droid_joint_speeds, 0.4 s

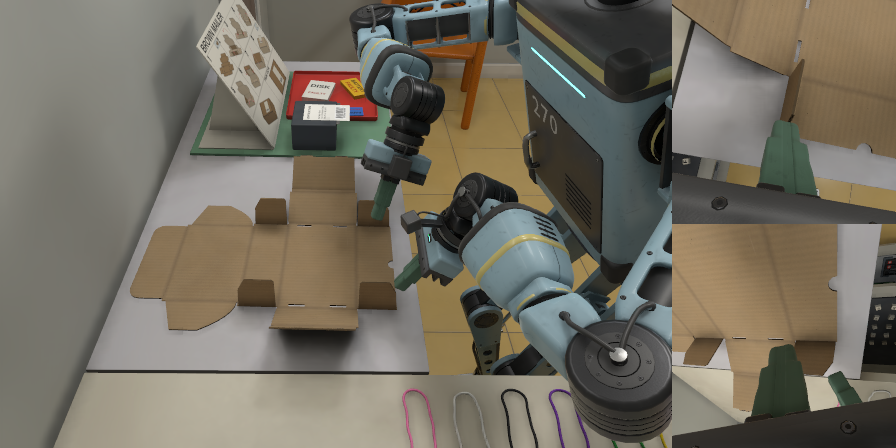R joints 98 27 -89 123 -127 74 17, 422 7 126, 36 35 -87, -93 19 -31, 0. L joints 88 44 -92 136 37 -86 82, 406 135 76, 49 -9 -87, -19 -98 -1, 0. Torso joints 454. Base. Camera 623 680 733, -13 -73 -67, -98 17 1

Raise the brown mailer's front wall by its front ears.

[-0.05, 0.04, -0.03, 0.01, -0.06, -0.03, -0.01, 0.76, -0.24, 0.02, -0.19, 0.05, -0.89, 0.05, 0.17, 0.76, 0.000, 0.000, 0.000, 0.000]
